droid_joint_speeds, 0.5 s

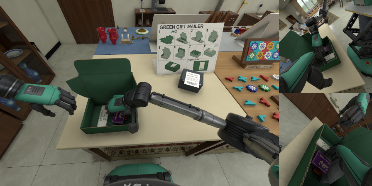R joints 48 27 -65 117 44 -67 -10, 384 75 831, 20 -3 -98, 15 99 1, 71, tips 15 3 125, 20 90 126, 4 90 125, -13 90 121, -27 92 108. L joints -14 70 24 126 106 -80 -54, 344 278 928, -1 0 -100, -16 99 0, 51, tips 14 -14 124, 21 -80 125, 4 -80 125, -12 -81 122, -27 -82 109. Torso joints 236. Base. Head -3 43. Camera 139 -4 1282, 63 -4 -77, -5 -100 1

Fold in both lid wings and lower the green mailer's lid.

[0.10, 0.01, 0.09, 0.26, 0.08, -0.26, 0.16, 0.26, 0.000, 0.000, 0.000, 0.002, -0.001, 0.000, 0.000, 0.000, 0.000, 0.000, 0.000, 0.000, 0.000, 0.000, 0.000, 0.00, 0.00, 0.00, 0.00, 0.00, 0.00, 0.00, 0.46, 0.000, 0.000, 0.000, 0.000, 0.000, 0.000, 0.000, 0.000, 0.000, 0.000, 0.000, 0.000, 0.000, 0.000, 0.000, 0.000, 0.000, 0.000, 0.000, 0.00, 0.00]
